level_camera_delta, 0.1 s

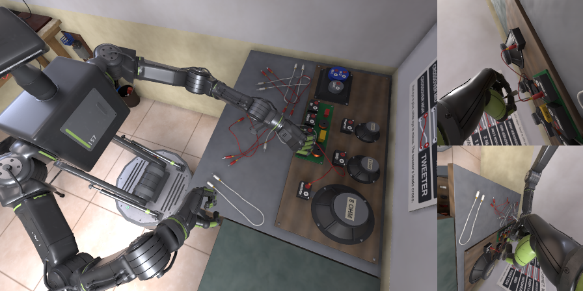R -52 584 121, 76 64 8, -21 12 97, 10, tips 17 29 106, 18 65 107, 6 44 74, -10 40 66, -21 39 60. L 269 699 367, 91 40 14, -15 -1 99, 0, tips 18 -36 107, 19 -56 108, 7 -45 63, -10 -44 55, -22 -42 51. Base. Camera 807, -8 88 46, 100 9 0

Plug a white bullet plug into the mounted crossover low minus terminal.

R500500500500500500501t500500500i500501500m499500500r500500500l500500500 L500500500t501496499i501505497m500500500r500501501l501500500 B500500500
